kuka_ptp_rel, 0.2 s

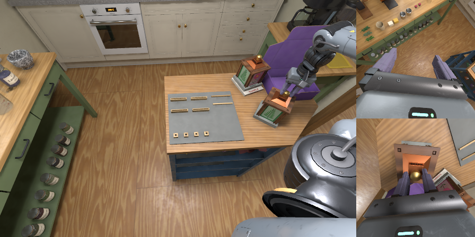R joints 69 119 -94 80 -70 14 127, 76 -775 204, 0 0 -100, 96 27 0, 34. L joints 28 114 -2 134 -61 9 -47, 429 400 488, 64 -4 -77, -8 -100 -2, 94. Torso joints 706. Base. Head -54 59. Camera 200 -55 804, 30 -42 -86, -81 -59 0

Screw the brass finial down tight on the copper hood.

R: PTP_REL {A1 -5.12, A2 0.07, A3 0.95, A4 0.83, A5 3.67, A6 2.76, A7 -22.01}
